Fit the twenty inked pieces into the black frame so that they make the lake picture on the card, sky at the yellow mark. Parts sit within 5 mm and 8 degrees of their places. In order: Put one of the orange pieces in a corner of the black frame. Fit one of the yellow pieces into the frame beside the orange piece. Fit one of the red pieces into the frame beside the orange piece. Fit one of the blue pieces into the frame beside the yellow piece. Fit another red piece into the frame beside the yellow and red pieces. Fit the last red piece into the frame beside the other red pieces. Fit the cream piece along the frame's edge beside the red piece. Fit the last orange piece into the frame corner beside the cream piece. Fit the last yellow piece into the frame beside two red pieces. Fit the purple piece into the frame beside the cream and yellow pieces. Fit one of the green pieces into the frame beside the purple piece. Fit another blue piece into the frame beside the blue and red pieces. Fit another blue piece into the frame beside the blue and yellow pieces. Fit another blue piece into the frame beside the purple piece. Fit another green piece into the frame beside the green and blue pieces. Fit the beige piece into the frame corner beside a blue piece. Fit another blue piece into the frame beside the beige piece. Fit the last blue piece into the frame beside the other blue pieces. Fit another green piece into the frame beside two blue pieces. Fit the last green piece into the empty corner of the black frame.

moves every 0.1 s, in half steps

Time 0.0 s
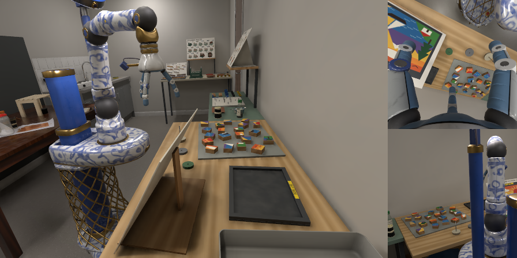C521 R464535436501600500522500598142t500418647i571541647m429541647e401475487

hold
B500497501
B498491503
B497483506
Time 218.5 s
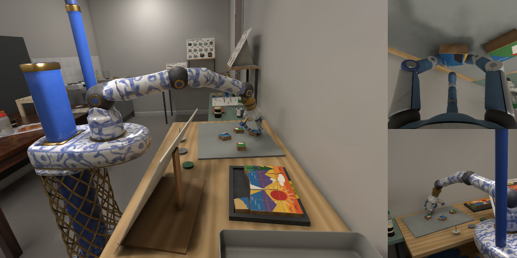C521 R581601508533590529476479595044t500469647i528519646m478513645e484524469

R500490500t500507498
R499480498i494491498
R496468495t500506498
R494462487500502500500i495491498m499500500
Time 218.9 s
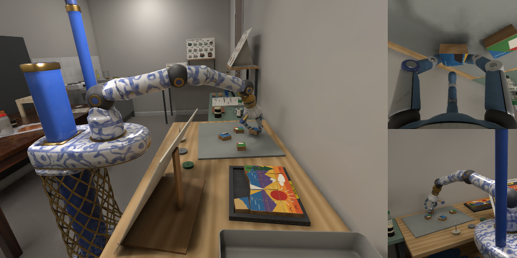C521 R580597508533590529476479595043t500469647i528519647m479512645e483521468

R484466461500512500500
R473474435500526500500m499501500
R462480413498540501500
R458484400499552502500i493492497m501500499
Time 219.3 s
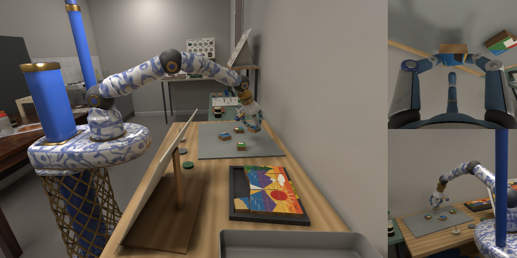C521 R575591494539590521495479598044t500469647i529518647m478513645e478505461

R456488392499560502500t500507498i493491497
R454492384499564502500m501499500
R454492384499564502500
R455494384499564502500
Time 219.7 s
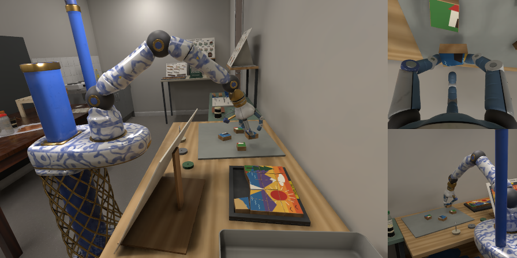C521 R565589468544590502540478589044t500469647i528518646m479512644e469490461

R456496386499564502500
R458498385499566502500
R457498383497566503500
R458500385497564503500
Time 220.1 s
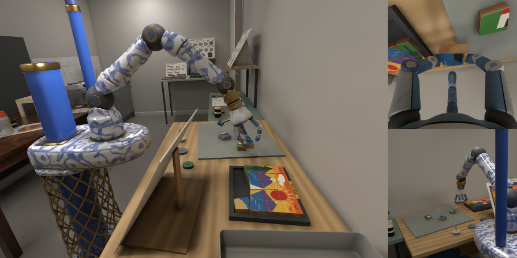C521 R555588442539590481578478559043t500469647i528518646m479512644e465485464

R458500385499564502500
R457502383499566502500
R459502383499566502500
R460504385497564503500
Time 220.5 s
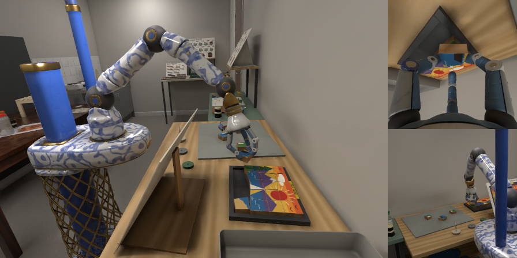C521 R545588415525591466597479514043t500469647i528518646m479512644e467487463

R460508387497564503500
R462508390498566501500
R465510404498566501500
R472512419498562501500t500506498i494491497m499501500
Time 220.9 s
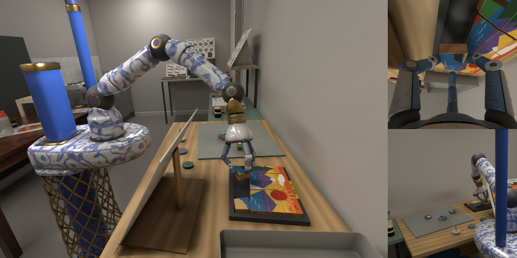C521 R536590391504591458591480465043t500469647i528518646m479512644e473496457

R479512435498552501500
R484514453500540500500
R489512470500526500500t500507498m501500500
R494510485498512501500
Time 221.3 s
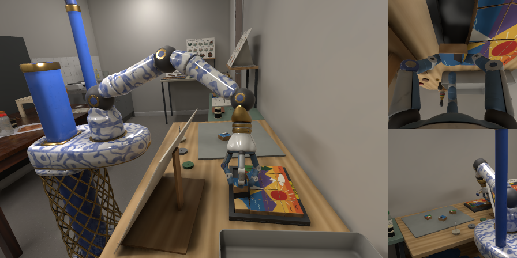C521 R532593380491591459576480438044t500469647i528517646m478513644e477506451

R498506494498504499500
R500502500
R500500500500500500500
hold
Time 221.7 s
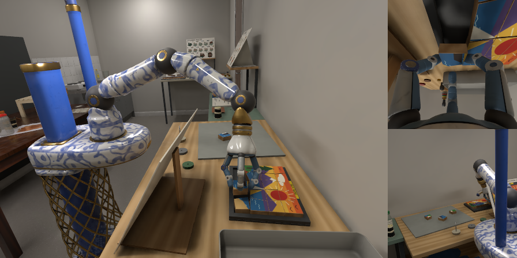C521 R532594380490591459574479437044t500469647i528517646m479513644e478507451

hold
R502504501
R505508503
R502512501t500508498i494490498m500499500
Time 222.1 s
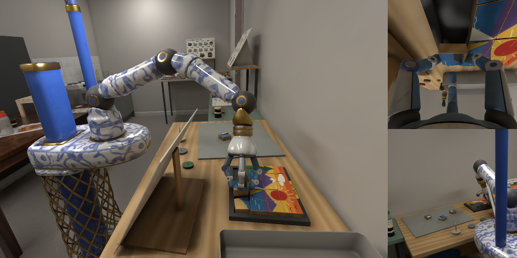C521 R532595380490591459575479437044t500469647i528517646m479513644e478508450

R502514499
R500510494
R500506487497500497500
R497508497481500487500
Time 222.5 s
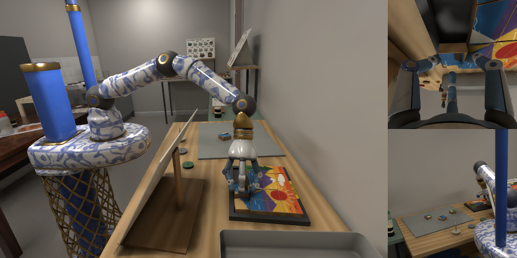C521 R532597378491590458574478437044t500469647i530517647m479512644e479509450

R492510509467500479500t500506498i493492497m499501500
R489508514467500480500
R492506507477500486500t500504499i496494498
R496504499490500493500t500502500i499498500
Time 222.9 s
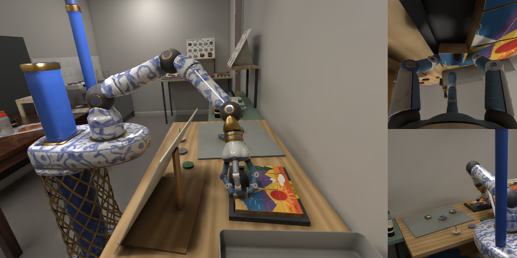C521 R531599379503580440569455444044t500469647i529517646m478512644e479507465

Rt500499500i501500500m500499500
R501500498498500501500i502501500m499500500
Rt500499499i502501500
Rt500498499i503501500m498502500
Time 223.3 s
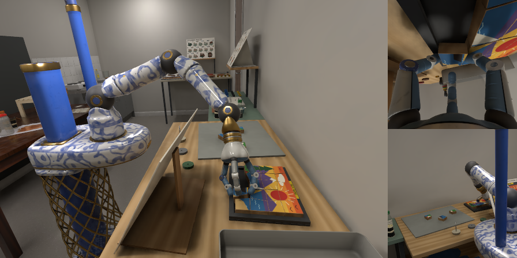C521 R531599379503579439569454444047t500466647i530518646m478512644e479508466

Rt500495500i506503501m493504501
Rt500495500i507503500m492505501
Rt500495501i507503501m492505502
Ri506502500
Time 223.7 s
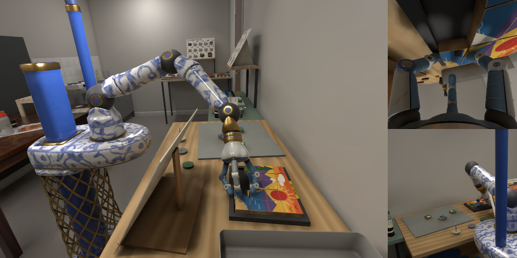C521 R531599379504579438569453445058t500464646i534521646m470517645e479508466

R498496501t500495501m497502501
R499488502i504500500
R501476510i500499500m499501500
R501468525t500497499i500501500m495503500
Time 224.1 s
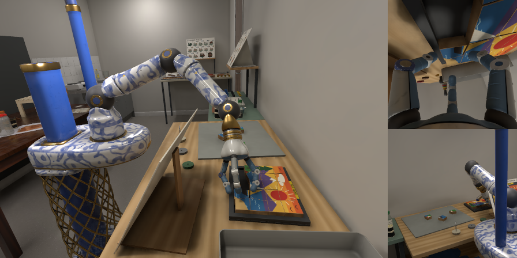C521 R531596380504579439569453444065t500459647i538521646m468519646e478506467

R501472548504494501500i499500500
R502476570509486502500t500499500
R501482589511478503500e468450539
R502486606515472502500e462446534
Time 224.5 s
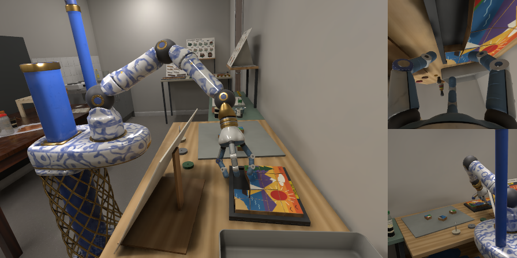C521 R532591395509582444575457450070t500457647i537521646m463521646e473497474

R504486613518468503500
R503488618519466507500
R504492620519466509500
R504494620519466509500
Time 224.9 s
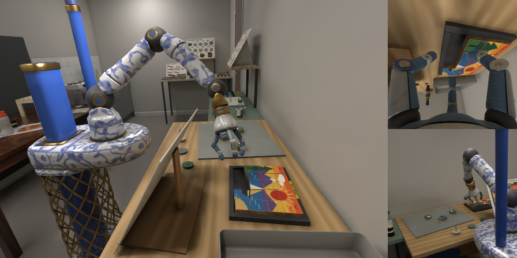C521 R533589422519589458587466465070t500457647i537521646m463521646e464485479

R503494618519466509500
R505496617518466511500
R506498619516466512500
R506500619516466512500
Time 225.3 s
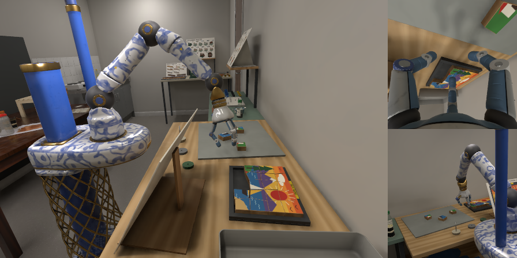C521 R534588449520595475596476486070t500457647i537521646m463521646e459480480

R506500619517466514500
R506504619515466516500
R507506615515466516500
R506508611513466515500
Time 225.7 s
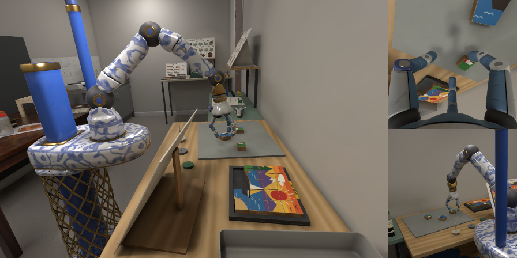C521 R535589475514598489599487510070t500457647i537521646m463521646e460481481

R505510596511466516500
R505512582511466517500
R504514563510472514500
R503514547507478510500
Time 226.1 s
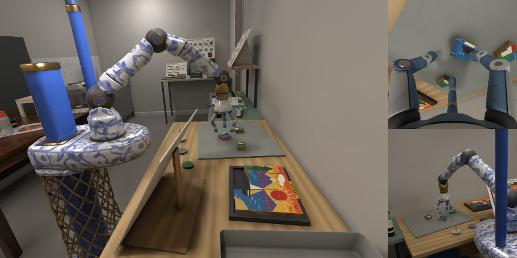C521 R535592494504600498594497533070t500457647i537521646m463521646e465487483

R502512529504486507500
R502512514501494504500
R499508504501498502500
hold
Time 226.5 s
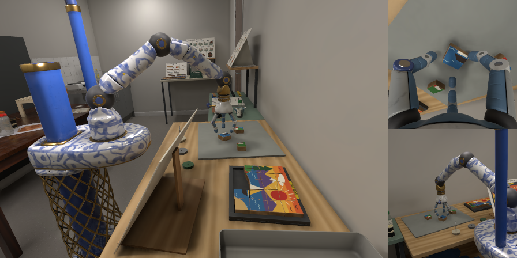C521 R535594499500600500592500540070t500457647i537521646m463521646e467491484

hold
hold
R502510501
R504524501
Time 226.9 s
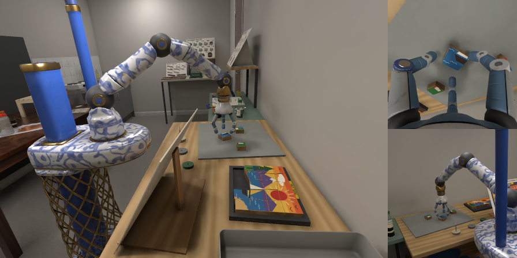C521 R536596499500600500592500540070t500457647i537521646m463521646e468491484

R502530501
R500530500t500503500i498499500m502499500
R498524501501500498500t500509500i493496500m507496500
R500516500t500512500i490494500m510494500
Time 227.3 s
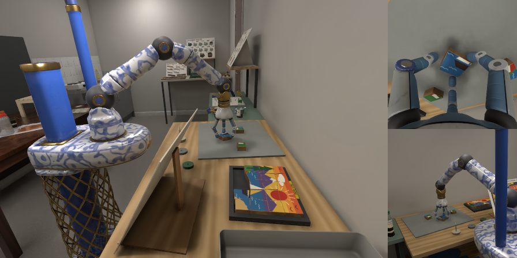C521 R536602499501600500592499540060t500463647i534519647m467519646e470494484

R500506500t500505500i496498500m504498500
R500502500t500504499i495497499m505497499
Rt500504498i492496498m508496498
Rt500505498
Rt500505499i490496498m509496498
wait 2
Rm509496498
R500498500
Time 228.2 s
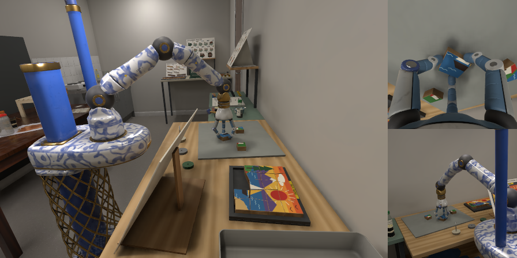C521 R536602499501600500592499540049t500471646i530516647m470516646e470495484

R500490500
R500480500
R499468496
R499462490501502502500m510497498
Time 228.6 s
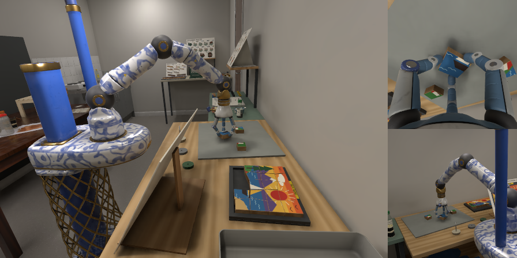C521 R536598499501600500592499540049t500470646i530516647m470516646e468493484

R499464463501514502500
R501472433498528501500
R500478408498544501500
R499482392500558500500e495484470
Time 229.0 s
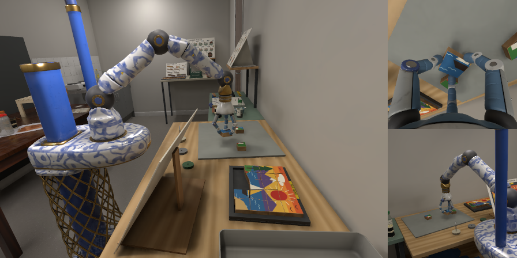C521 R536592485500600500598500520049t500470646i530516647m470516647e466488478

R499486384501564502500
R500490379499566502500
R499492377498568501500i490497497m510497497
R497494378498568501500
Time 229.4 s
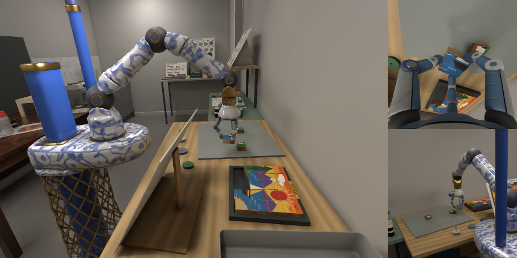C521 R536589458500600501595500469049t500470646i530516647m470516647e467487470

R498496380498568501500
R500498379500568500500
R499500377500568500500m510498497
R499502377498568501500
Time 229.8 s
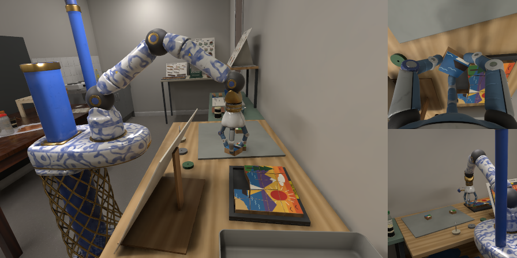C521 R536589431500600501566501425049t500470646i530516647m470516646e469490460

R499506382498568501500
R498508388500568500500
R498510401500568500500
R500512415498566501500
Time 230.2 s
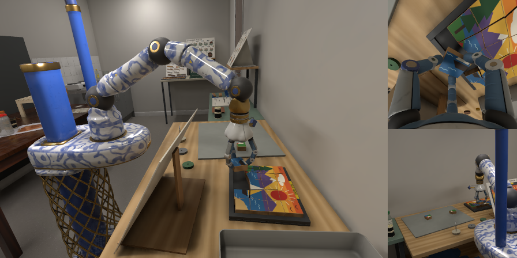C521 R535590406499600502519502402049t500471646i530516647m470516646e473499448

R500514435498554499500
R499516452498542499500
R497514470499528498500
R500512487499514498500
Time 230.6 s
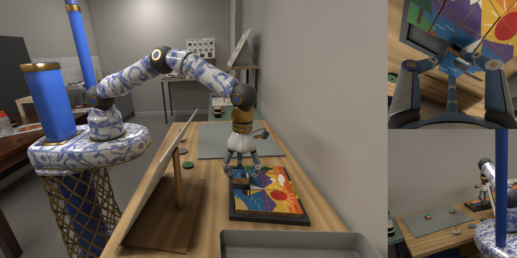C521 R535594395500600501485502401049t500471646i530516647m470516646e475505442

R501506496
hold
hold
R500498500500500500500
hold
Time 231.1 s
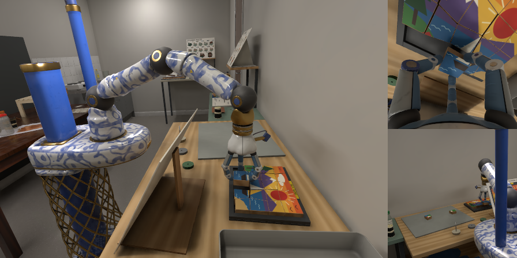C521 R535594394501600501483501401049t500471646i530516647m470516646e475506442

R500500500i490498498
R500506500
R498512501499500498500
R498518501i489497497
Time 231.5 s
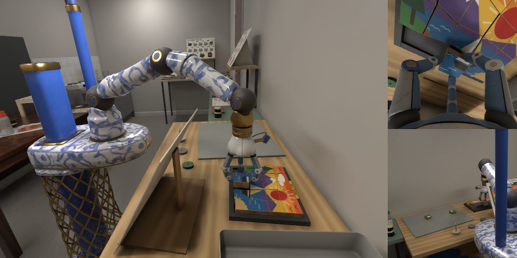C521 R535596394501600501483501401049t500471646i530516647m470516646e475506442

R501518502
R503514497
R505508494499502498500i490497497
R501510498492502488500
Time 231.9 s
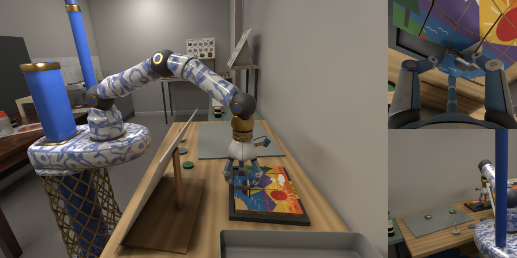C521 R536600393503600500482500402049t500471646i530516647m470516646e476508441

R495512504487500477500
R490508507487498477500
R491506505489500484500t500502499i492498498m507498498
R497502503494500493500t500501500i497499500m502499500
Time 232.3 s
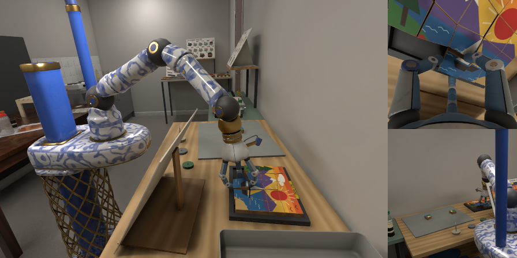C521 R535601394517598491482494402049t500471646i530516646m470516646e473499446

R501500502t500499500i500501500m499500500
Rt500499500i501501500m499501500
Rt500498500i502501500m499501500
Rt500497500i502501500m499502500
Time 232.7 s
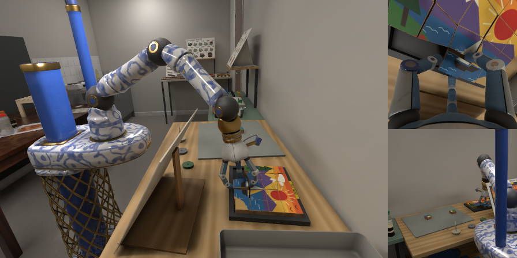C521 R535601394518598491482494402053t500469646i532517647m468517647e473498447

Rt500493500i504503500m496503500
Rt500493500m497502500
Ri502502500m499501500
R500498500i500501500
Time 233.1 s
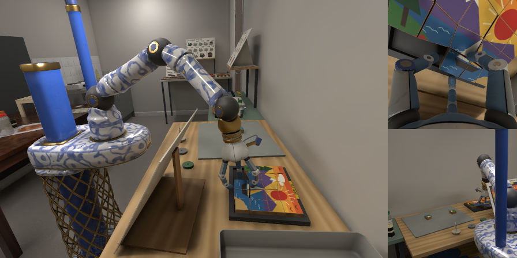C521 R535601394517598491482494402063t500462646i535520647m466519647e473498447

R500492500i499500500
R501484502t500499501
R501476510
R505472524500498500500t500497500i502501500m498501500
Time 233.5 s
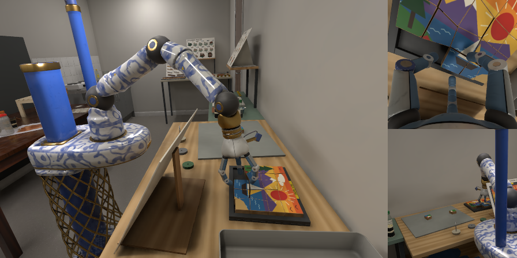C521 R535597396518598491482494402063t500461647i534520647m466519647e472497448

R509472545500492500500
R513478565501482502500
R517482587501472504500m499501500e497484545
R519484601500464506500
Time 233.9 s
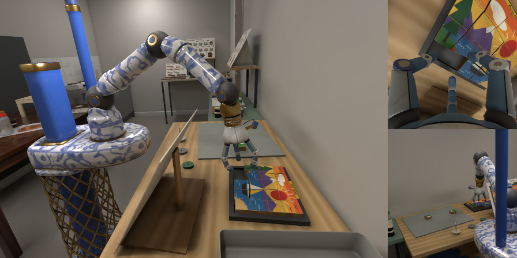C521 R539593412517598494499494400067t500458646i536521647m464520647e470492455

R521486608499458504500
R522490610499456504500
R523490612500456506500
R523490614499456504500
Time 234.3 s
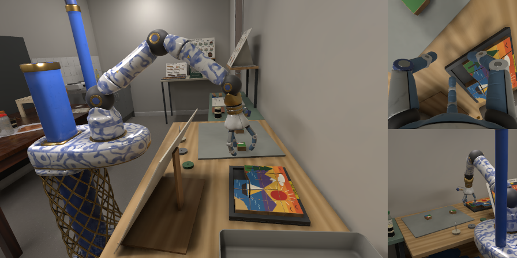C521 R543590438515599498533493406068t500458646i536521647m464521647e469490465

R521494613499456504500
R521494613499456504500
R523496612497456505500
R523496612497456503500
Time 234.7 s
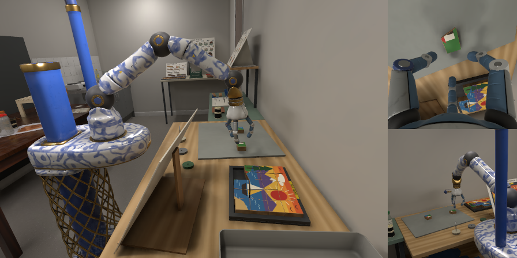C521 R548589463511599500563493422068t500458646i536521647m464521647e469491475

R521498613497456503500
R521500613497456503500
R523502612499456502500
R523502612499456502500
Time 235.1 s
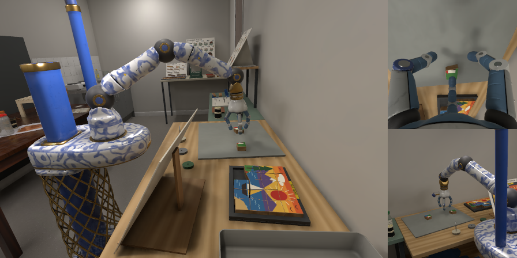C521 R553589489509600501586493449068t500458646i536521647m464521647e471497483

R522504610496456501500
R520506605496458499500
R519508592498458501500
R516510577498458501500
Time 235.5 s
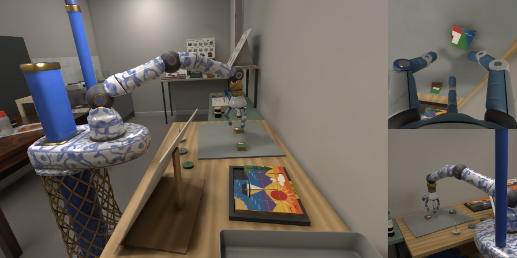C521 R557591511507600500598493480068t500458646i536521647m464521647e475509491

R513514559498464499500
R509514545498472499500
R506512527499482498500
R504510513500492500500
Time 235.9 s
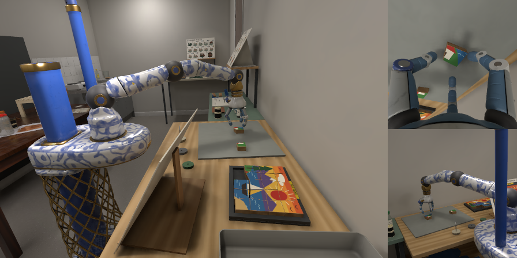C521 R559594520508600499600492499068t500458646i536521647m464521647e477520495

R502504506500496500500
hold
hold
hold
hold
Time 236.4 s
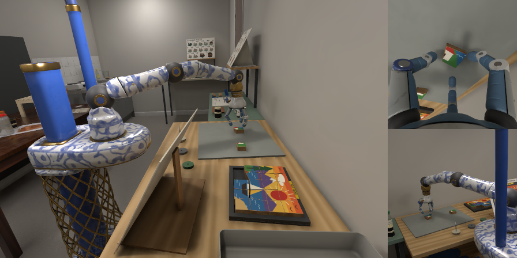C521 R559594520508600499600492500068t500458646i536521647m464521647e478521495

R498512501
R496524501
R499532502
R501530502t500502500i498499500m502499500
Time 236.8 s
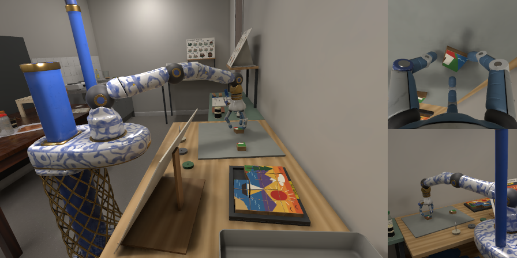C521 R559599520508600499600492500068t500458646i536521647m464521647e478523496

R500524500t500508500i493496500m507496500
R498516499t500512500i490494500m510494500
Rt500511500i490494500m510494500
R500500500t500501500i496498499m504498499
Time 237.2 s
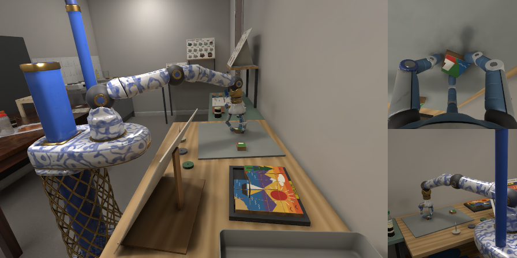C521 R558602520508600499600492500050t500469646i530516647m470516647e478524496

Rt500501499i492497497m507497497
Rm508497497
R500500500t500502499
Ri493498498
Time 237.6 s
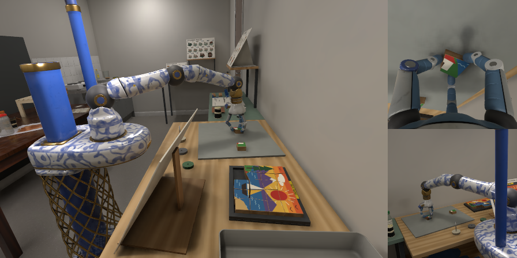C521 R558603520508600499600492500048t500470645i530514646m470514646e478524496

hold
hold
R500490500
R500480500
R499470496
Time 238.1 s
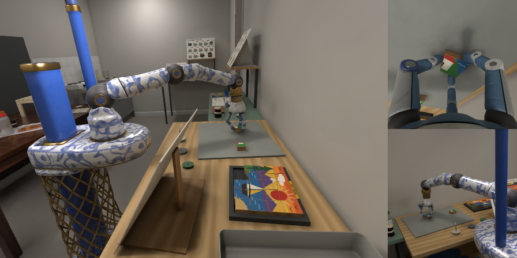C521 R558600520508600499600492500048t500470645i530514646m470514646e478523496

R497464488500502500500
R494464464500510500500
R487472435500518500500
R480478412500528500500
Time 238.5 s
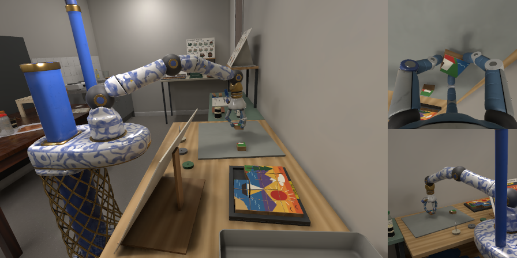C521 R557593510508600499599492489048t500470645i530514646m470514646e476512493

R478482398500538500500e482434474
R478486390499544502500
R477488386499546502500
R476492384499546502500
